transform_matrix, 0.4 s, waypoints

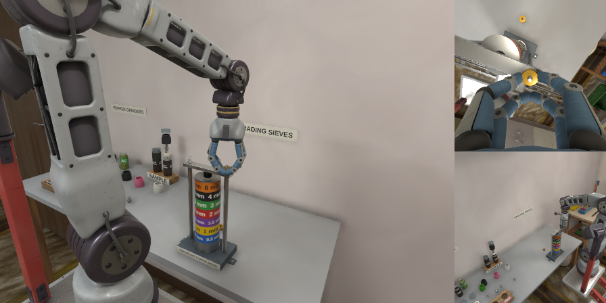R 590 -88 320, 0 0 -100, 41 -91 0, 19, tips 17 -17 146, 18 17 146, -18 5 142, -18 -5 142. Base. Camera 6 -414 599, 83 46 -32, 49 -87 3
matrix: 0.912 0.409 -0.002 0.590 0.409 -0.912 -0.001 -0.088 -0.002 0.000 -1.000 0.320; gripper: 0.019; thumb: 0.017 -0.017 0.146; index: 0.018 0.017 0.146; middle: -0.018 0.005 0.142; ring: -0.018 -0.005 0.142
base: 0.000 0.000 0.000

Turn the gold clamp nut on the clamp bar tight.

matrix: 0.995 0.103 0.002 0.589 0.103 -0.995 0.005 -0.081 0.003 -0.005 -1.000 0.321; gripper: 0.004; thumb: 0.018 0.014 0.128; index: 0.017 -0.027 0.118; middle: -0.018 -0.025 0.121; ring: -0.018 0.026 0.121
